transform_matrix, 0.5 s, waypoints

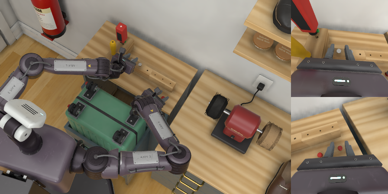R 543 -377 900, 68 -40 -62, -51 -86 0, 34. L 671 -178 956, 79 -22 -58, -27 -96 0, 34. Base. Camera -173 -445 2448, 40 9 -91, 28 -96 3
right matrix: 0.530 -0.507 0.680 0.543 -0.316 -0.862 -0.397 -0.377 0.787 -0.005 -0.617 0.900; gripper: 0.034
left matrix: 0.554 -0.269 0.788 0.671 -0.156 -0.963 -0.219 -0.178 0.818 -0.002 -0.576 0.956; gripper: 0.034
base: 0.000 0.000 0.000

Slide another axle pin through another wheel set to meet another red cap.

right matrix: 0.534 -0.507 0.677 0.542 -0.311 -0.862 -0.401 -0.376 0.786 0.004 -0.618 0.880
left matrix: 0.554 -0.269 0.788 0.672 -0.156 -0.963 -0.219 -0.177 0.818 -0.001 -0.575 0.937
